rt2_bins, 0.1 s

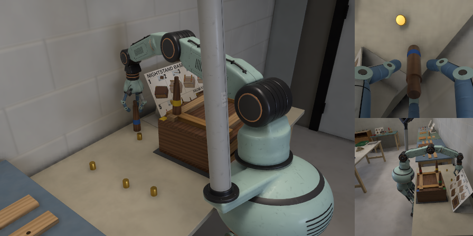R 665 57 119, 0 0 -100, 94 34 0, 49, tips 0 -32 146, 28 16 147, -28 16 146. Base. Camera -530 626 752, 73 -50 -47, -57 -82 -1

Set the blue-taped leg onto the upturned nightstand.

0 128 128 120 128 128 128 168 128 128 128 128 128 128 128 128 128 128 128 128
